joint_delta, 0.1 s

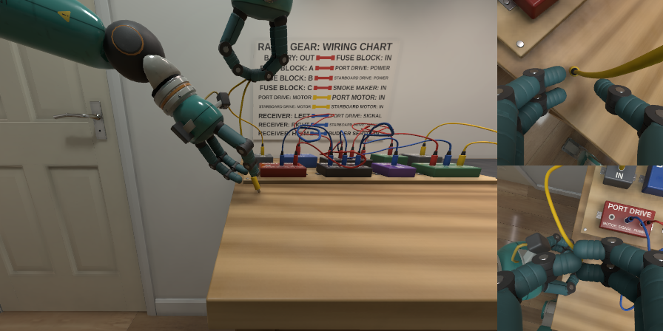R joints 146 53 -92 104 101 -72 157, 518 -5 209, 39 14 -91, 27 -96 -3, 0, tips 0 -8 129, 12 3 130, -12 3 130. L joints 114 67 -91 117 -81 34 -66, 484 7 49, 14 -64 -76, -75 -57 34, 26, tips 0 22 146, 12 -21 146, -12 -21 146. Torso joints 395. Base. Head 0 13. Camera 190 0 124, 98 0 -22, 0 -100 0

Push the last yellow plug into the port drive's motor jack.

Rt500504497i500498499m500496498 L495485498487494496501499t500500500i500500500m500500500 B500500500
